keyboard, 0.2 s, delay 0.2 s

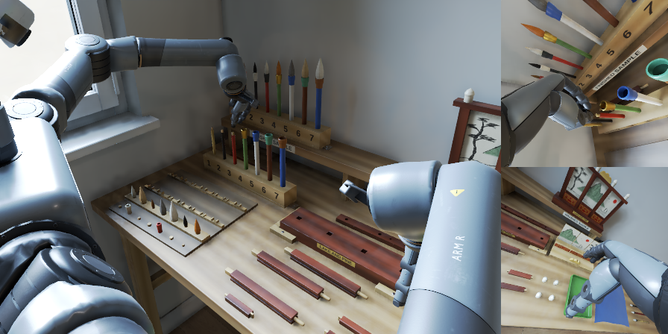R 239 449 438, 0 100 0, 87 0 50, 96, tips 17 -13 122, 29 106 123, 6 107 125, -18 107 121. L -64 494 1171, -34 91 23, -50 3 -87, 6, tips 17 -34 123, 24 -54 124, 6 -59 125, -14 -43 56. Base. Camera 711, -2 49 87, 100 5 0

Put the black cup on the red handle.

L> f1 x6 thumb -1 3 1 index 0 -1 0 middle 0 -1 0
